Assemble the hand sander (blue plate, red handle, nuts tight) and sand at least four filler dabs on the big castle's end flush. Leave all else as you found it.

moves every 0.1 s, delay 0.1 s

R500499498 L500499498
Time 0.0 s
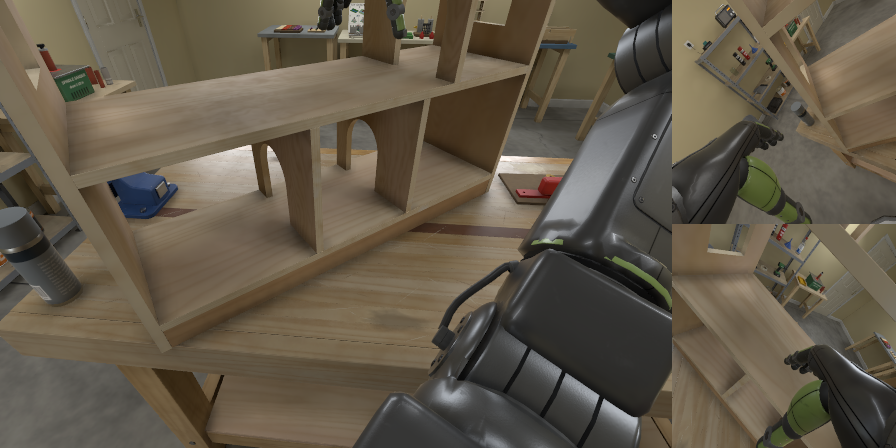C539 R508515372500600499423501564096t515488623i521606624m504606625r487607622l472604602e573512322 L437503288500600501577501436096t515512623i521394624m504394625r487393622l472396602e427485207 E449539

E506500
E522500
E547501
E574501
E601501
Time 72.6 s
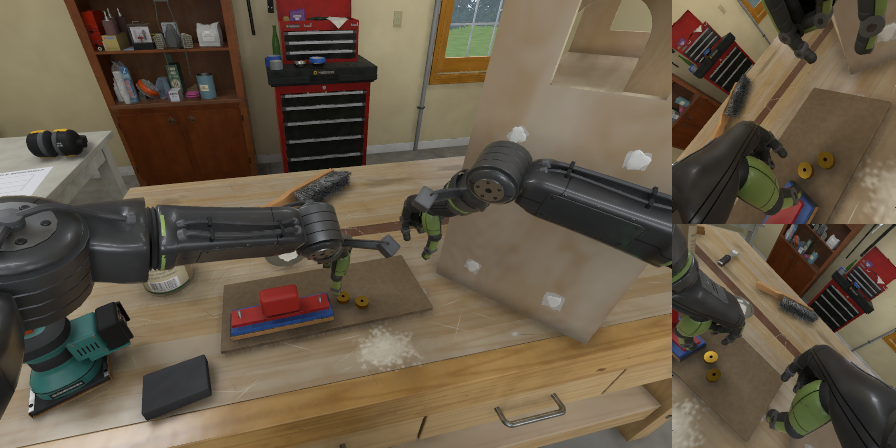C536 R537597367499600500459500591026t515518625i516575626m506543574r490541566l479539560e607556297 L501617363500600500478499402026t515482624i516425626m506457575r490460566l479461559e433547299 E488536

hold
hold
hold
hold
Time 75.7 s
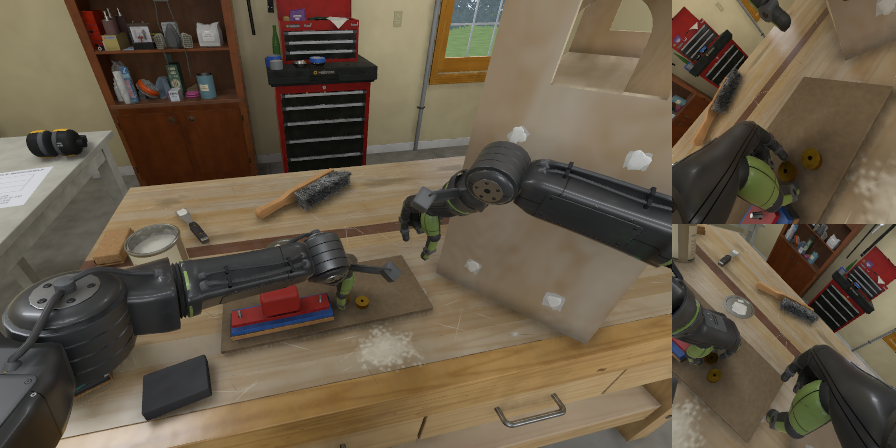C536 R537597367499600500459500591026t515518625i516575626m506543574r490541566l479539560e607556297 L503630365500600500478500402019t515477624i515430625m506457575r490460566l479461559e433567299 E488536

Lt500496500i500505500
Lt500496500i500506500
Lt500496500i500506500
Lt500497499i500504499r500500499
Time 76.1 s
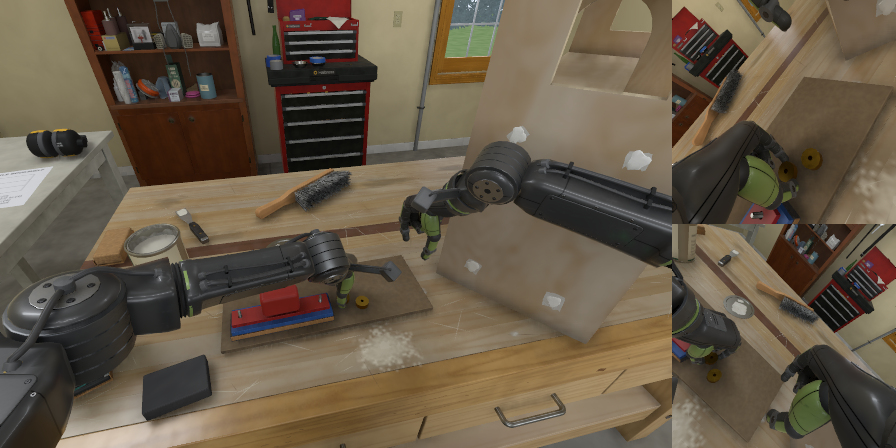C536 R537597367499600500459500591026t515518625i516575626m506543574r490541566l479539560e607556297 L503630365500600500478500402013t515474625i515434626m506457575r490460566l479461559e433567299 E488536

Lt501491498i501508497m500500497r500500498l500500498
Lt501485496i502513495r500500497l500500497
Lm500500497r500500497
L499496498t501484496i502513496m500500497r500500497l501499497
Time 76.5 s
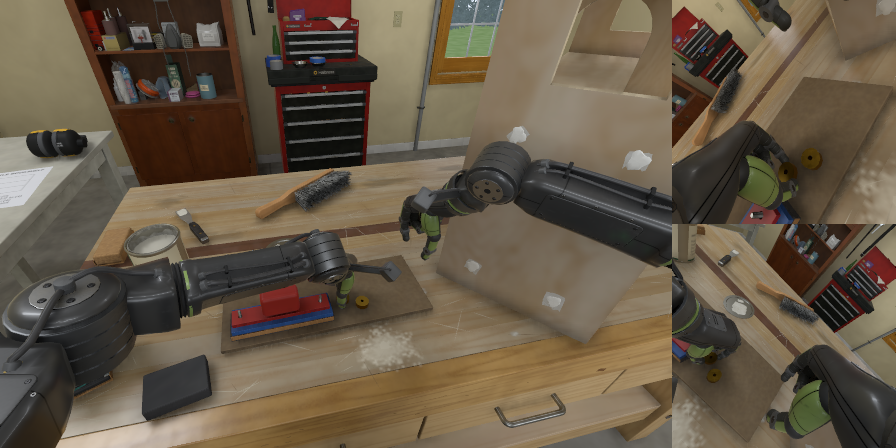C536 R537597367499600500459500591026t515518625i516575626m506543574r490541566l479539560e607556297 L503630365500600500478500402011t515473624i515437625m506457572r490460564l479461557e433567299 E488536

L499493498m500500497r500500497
L495486498m500500497r500500497l501499498
L488477496t502485496m500500497r500500497l500500498
L480468493
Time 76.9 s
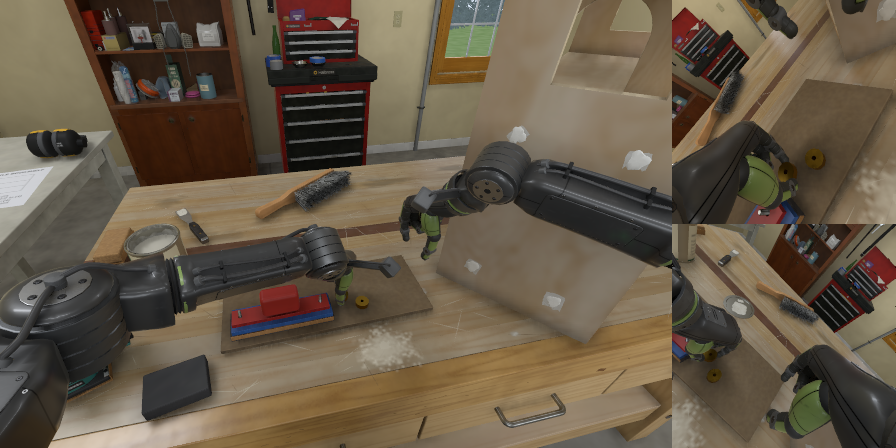C536 R537597367499600500459500591026t515518625i516575626m506543574r490541566l479539560e607556297 L501626364500600500478500402011t515473624i515436625m506456569r490460561l479460554e432566299 E488536

L474462491m500500497r500499497l500500498
R495502497 L469463489
R488508496 L465468488m500500497l500499498e467480490
R478518494 L461477487e465484487
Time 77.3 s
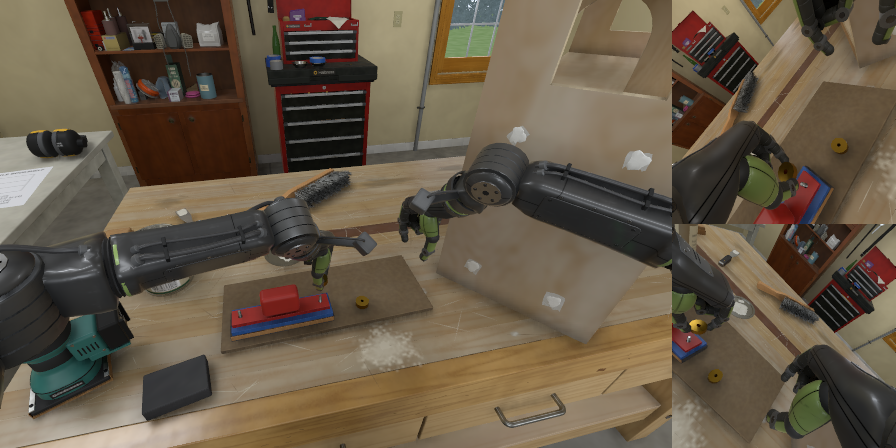C536 R536598366499600500459500591026t515518625i516575626m506543574r490541566l479539560e607557297 L490611361500600501478501402011t515473624i515436625m506456565r490459558l479460552e420558297 E488536

R468527491 L456488486499499500500m500499498r499499499l500499499e463493484
R462533489 L453499484e462501481
R460531490500500500500 L455500485e464500479
R466531490 L457506485r500499499l500499500e467502478
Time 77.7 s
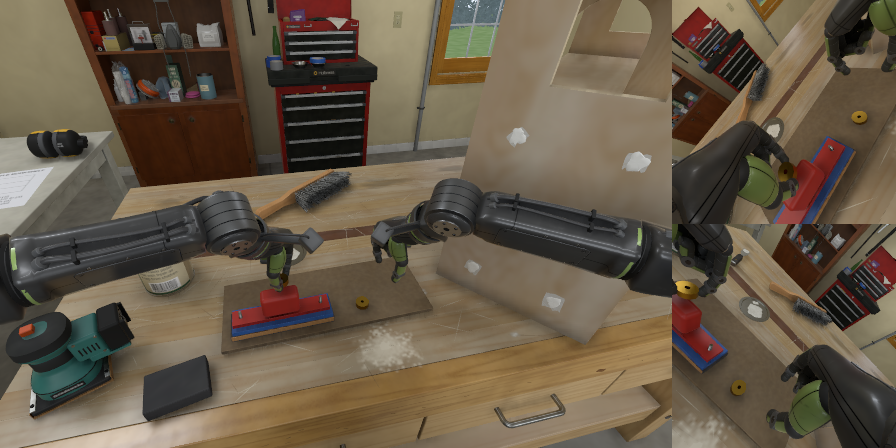C536 R522610364500600500459500591026t515518625i516575626m506543574r490541566l479539560e601561303 L471607355500600500479500402012t515473624i515436625m506455563r490458557l478459551e403554290 E488536

R475522492 L461506486
R485511495 L468507488
R494504497 L477506491
L486503494
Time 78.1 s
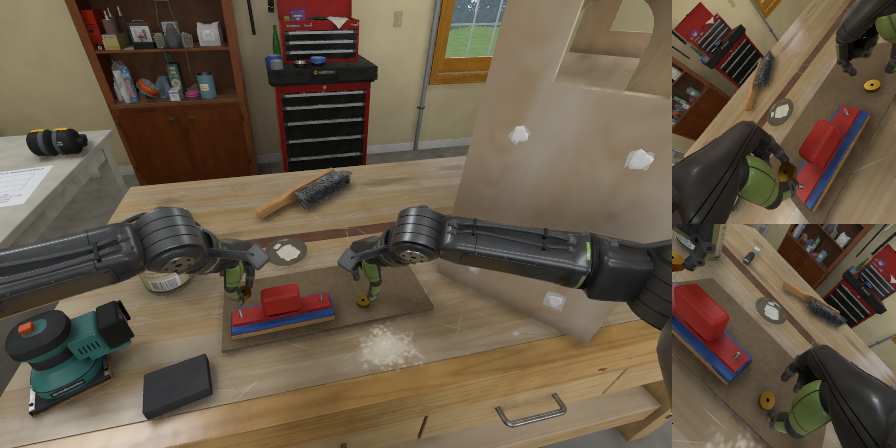C536 R513618361500600500459500591026t515518625i516575626m506543574r490541566l479539560e594565308 L456610350500600500479500402012t515473624i515436625m506455563r490457556l478458551e390555281 E488536

L494501497
hold
hold
hold
hold
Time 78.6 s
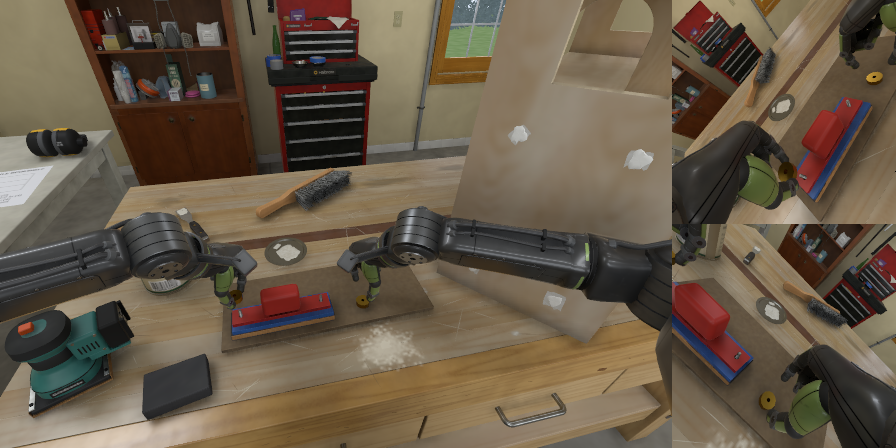C536 R513618361500600500459500591026t515518625i516575626m506543574r490541566l479539560e594566308 L453611349500600500479500402012t515473624i515436625m506455563r490457556l478458551e387556278 E488536

hold
L501498499
hold
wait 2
R500505499
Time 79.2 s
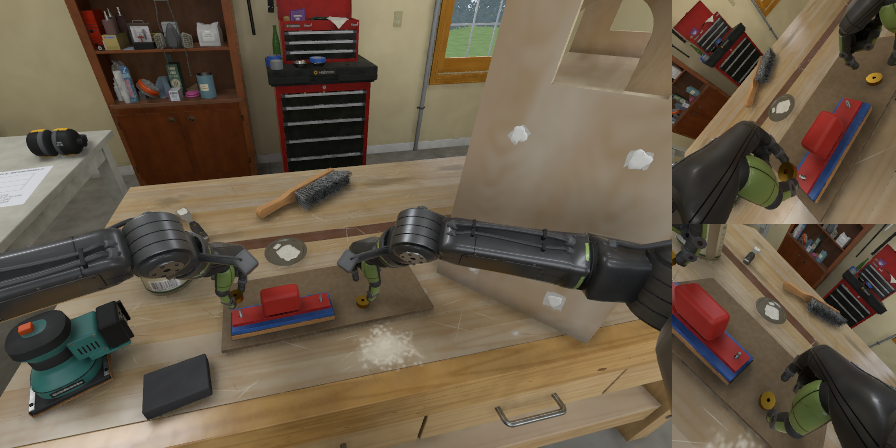C536 R513618361500600500459500591026t515518625i516575626m506543574r490541566l479539560e594566308 L454610349500600500479500402012t515473624i515436625m506455563r490457556l478458551e388556279 E488536

R500512499
R500518499e499504500
R500519499e498506500
R500517499e497509500
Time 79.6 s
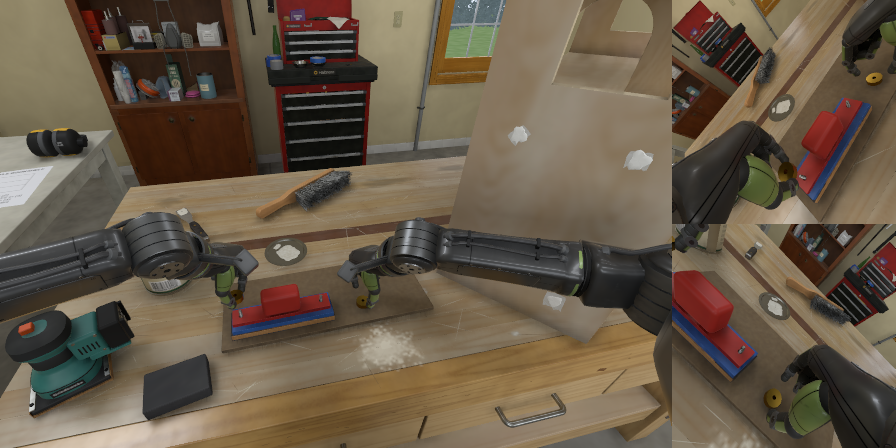C536 R513625362500600500459500591026t515518625i516575626m506543574r490541566l479539560e594568308 L454611349500600500479500402012t515473624i515436625m506455563r490457556l478458551e388556279 E488536

R500515498e498507500
R500510498e498506500
R500506499e499504500
R500503499
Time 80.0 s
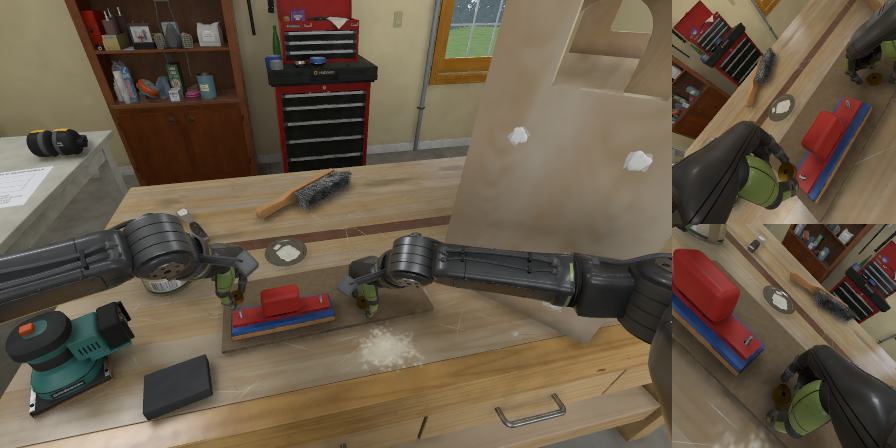C536 R513631362500600500459500591026t515518625i515575626m506543574r490541566l479539560e593571308 L454611349500600500479500402012t515473624i515436625m506455563r490457556l478458551e388556279 E488536

hold
R501503499t500501500
Ri499500500
hold
R501499499i499501499
R501496499t501506500i500494500
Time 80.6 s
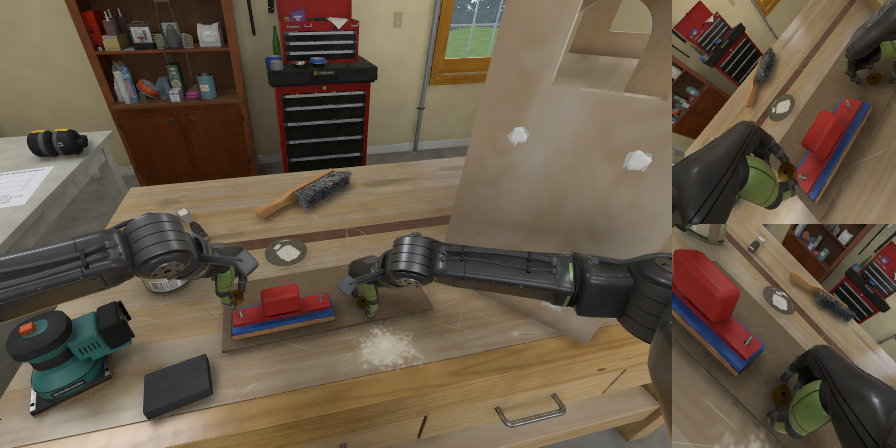C536 R513630362499600500459500591027t515518624i515575626m506543574r490541566l479539560e593571308 L454611350500600500479500402012t515473624i515436625m506455563r490457556l478458551e388556279 E488536

Ri500495500
Rt500505500i500495500
R500498498t500504500i500494500
Rt500504500i500494500
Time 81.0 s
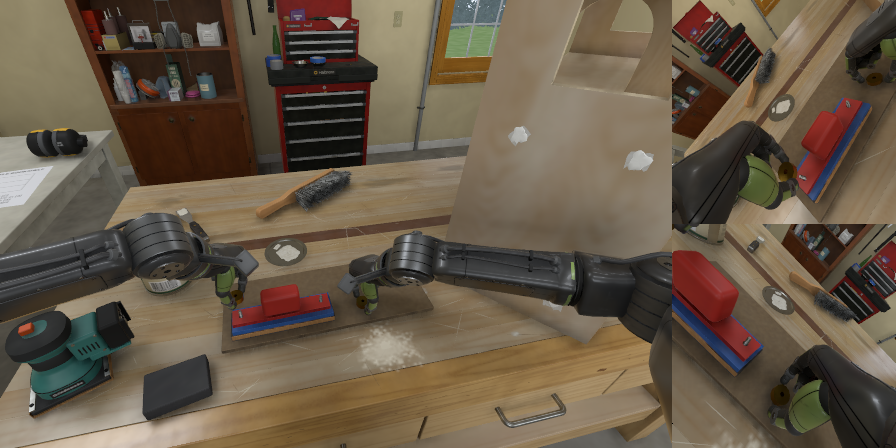C536 R513630362500600500459500591019t515523625i515570625m506543574r490541566l479539560e593570308 L454611349500600500479500402012t515473624i515436625m506455563r490457556l478458551e388556278 E488536

Rt500505500i500495500
Rt500505500i501494500
Rt500501500i500498500
Rt500505498i501493498m500500499r500500499l500500499
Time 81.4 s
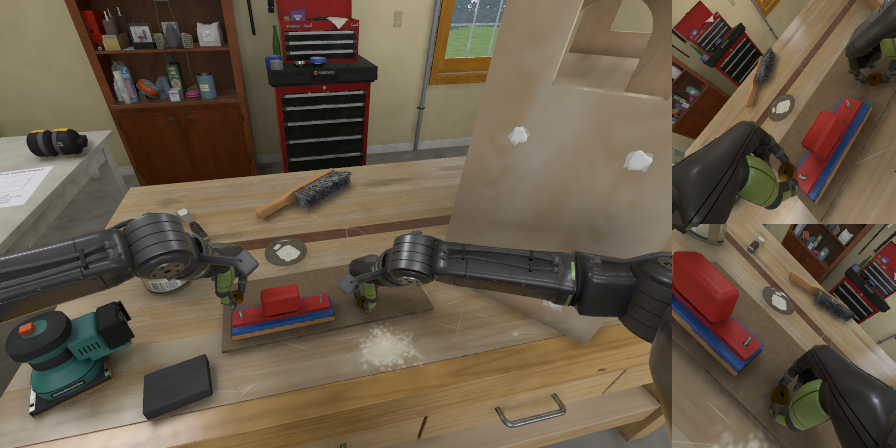C536 R513630362500600500459500591013t515527625i515565626m506543574r490541566l479539560e593570308 L454611349500600500479500402012t515473624i515436625m506455563r490457556l478458551e388556279 E488536

Rt501511497i502488496m500500497r500500497l501500497
R500498499t501515496i502485495
R500496499i502487496m500500497r500500497l501501497
R499492499t501515496i501487496m500500497r500500497l501500497
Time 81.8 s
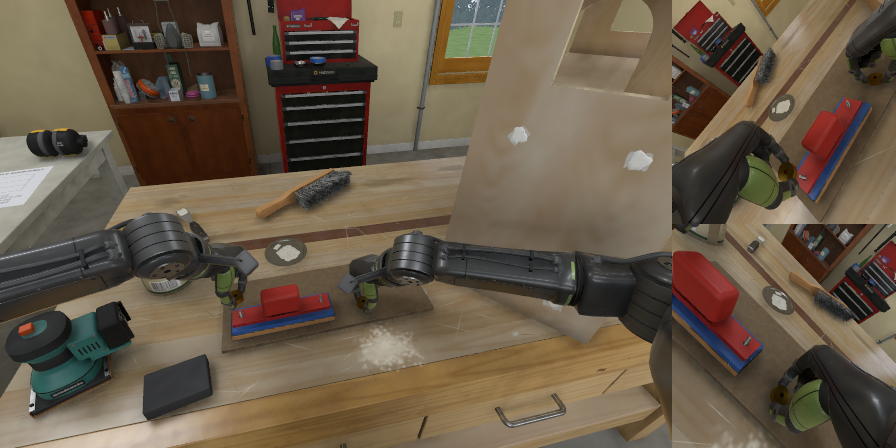C536 R513629362500600500459500591011t515527624i516563625m506544572r490540564l479539557e593570308 L454611349500600500479500402012t515473624i515436625m506455563r490457556l478458551e388556278 E488536

R494487498500498500500t501515496m500500497
R487481496500496500500m500500497r500500497l500500498
R477477495500493500500
R468475493500491500500m500500497r500501497l500500498
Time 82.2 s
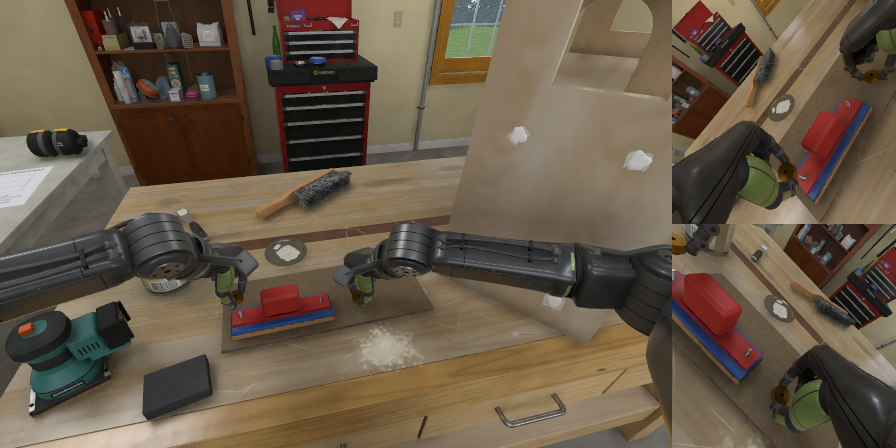C536 R509624361500600500455500589011t516528624i515564625m506544568r490540560l479540554e592568309 L454611349500600500479500402012t515473624i515436625m506455563r490457556l478458551e387556279 E488536

R465473493500490500500
R466475493500490500500m500500497r500501497l500501498e477486513
R473480494500492500500e481488510
R483486495501494500500m500501497r500501498
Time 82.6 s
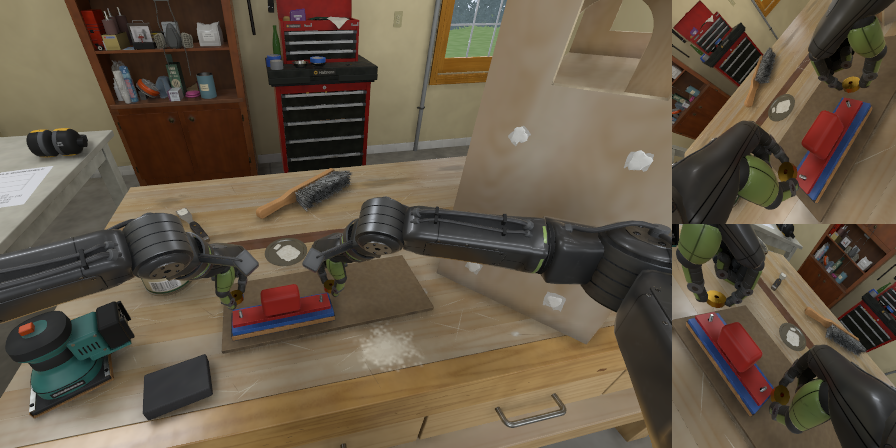C536 R495613358500600500443500582011t516528624i515564625m506544565r490541557l479540552e584564314 L454611349500600500479500402012t515473624i515436625m506455563r490457556l478458551e388556278 E488536

R492492497
Rr500501499l500501499
R500499499
hold
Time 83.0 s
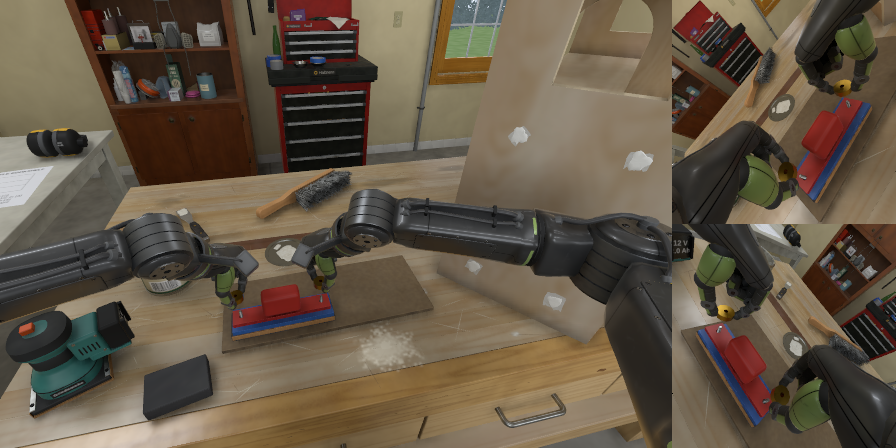C536 R491611358500600500439500580012t516528624i515564625m506545563r490542556l478541551e580562316 L454611349500600500479500402012t515473624i515436625m506455563r490457556l478458551e388556278 E488536

L500499499t502484496
R500501499 L500501499
R500504499 L500504499
R501508499 L501508499
R501511499 L501511499
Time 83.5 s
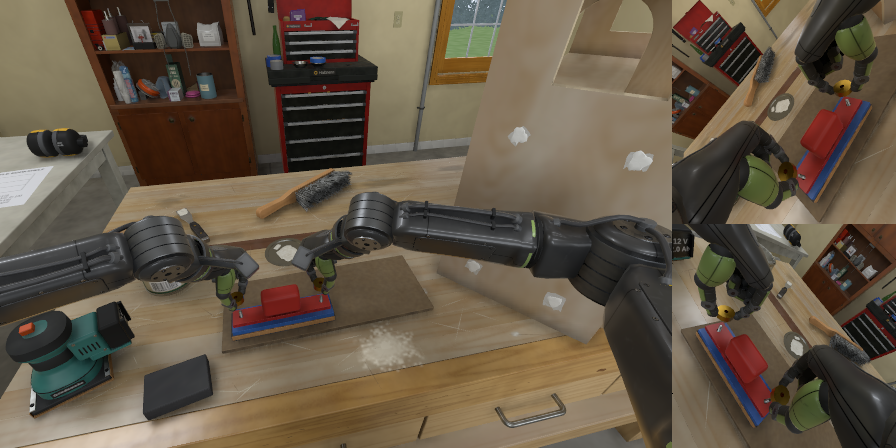C536 R491612358500600500439500580012t516528624i515564625m506545563r490542556l478542551e580563316 L454612349500600500479500402011t515472624i515436625m506455563r490457556l478458551e388556279 E488536

R500511499 L501510499
R500509499 L501508499
R500506499 L500507499
R500504499 L500505499
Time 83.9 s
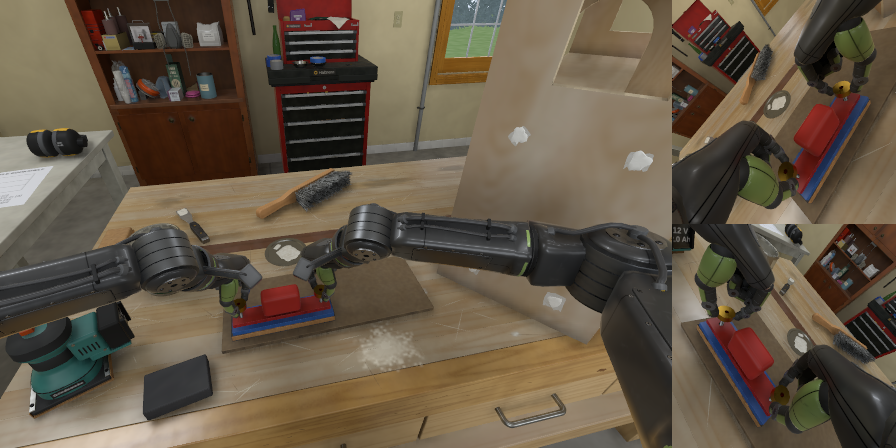C536 R491617358500600500439500580012t516528624i515564625m507545563r490542556l478542551e580565315 L454617349500600500479500402011t515472624i515436625m506455563r490457556l478458551e388559279 E488536

R500503499 L500503499
R500502499
L500500499
hold
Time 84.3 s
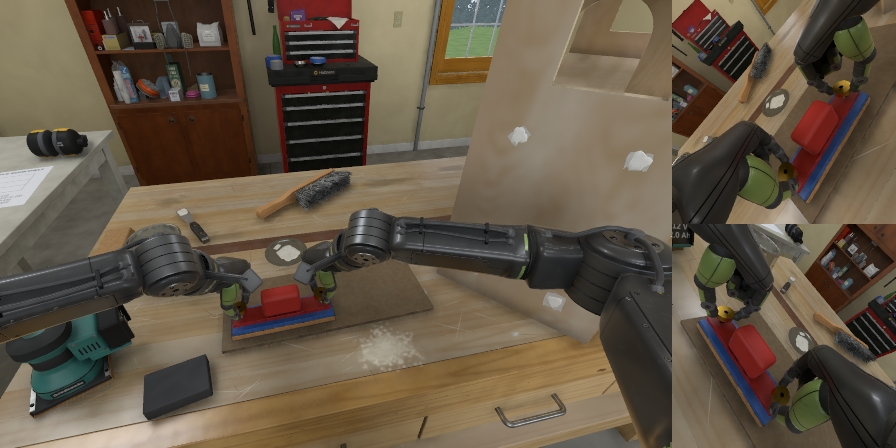C536 R491619358500600500440500580012t516528624i515564625m506545563r490542556l478542551e580566315 L454619349500600500479500402011t515472624i515436625m506455563r490457556l478458551e388560279 E488536

hold
hold
R501500499 L500500499
R501501499 L500501499
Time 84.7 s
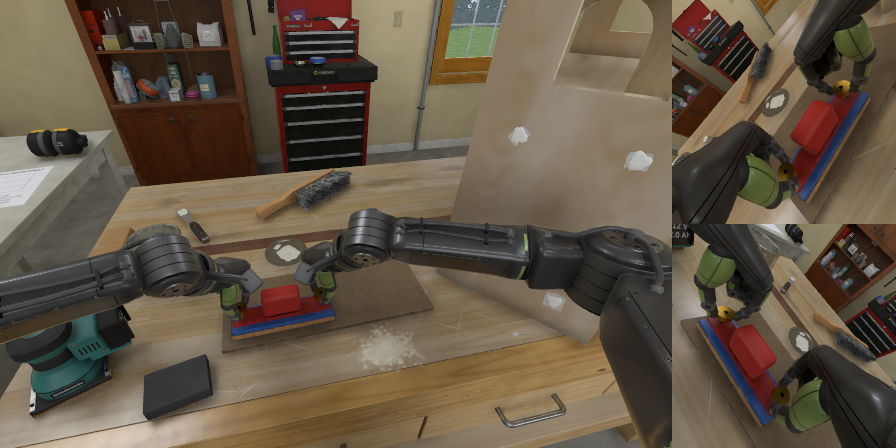C536 R491619358500600500440500580012t516528624i515564625m506545563r490542556l478542551e580566315 L454619349500600500479500402011t515472624i515436625m506455563r490457556l478458551e388560279 E488536

R500502499 L500502499
R500503499 L500503499
R500503498 L501503499
Rt501511497i502490497 Lt501488497i501510498
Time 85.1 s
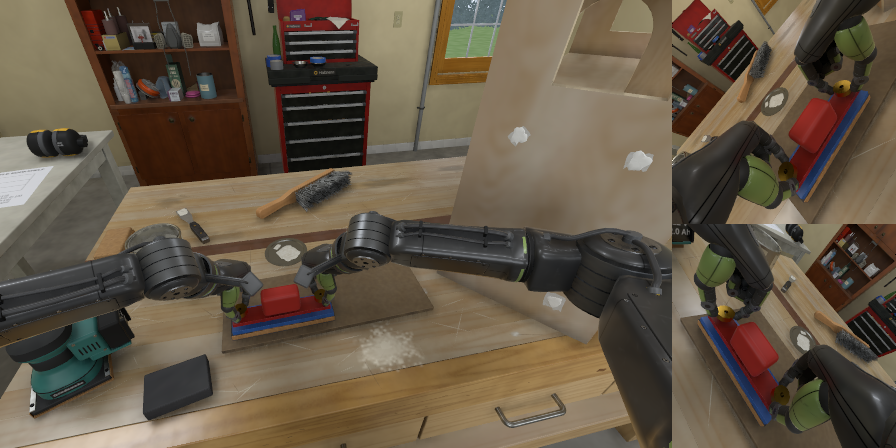C536 R491621358500600500440500580011t516528624i515564625m506545563r490542556l478542551e580567315 L454620349500600500479500402011t515472624i515436625m506455563r490457556l478458551e388561279 E488536

R500500499t500504499i500496499 Lt500496499i500503499
Rt500499500i500501500 L500501499t500501500i500499500
R500500499t500496500i500503500 Lt500503500i500497500
Rt500495500i500505500 Lt500505500i500495500
Rt500491500i500510500m500499505r500500503l500499504 L500499499t500509500i500491500m500500502r500500503l501502503
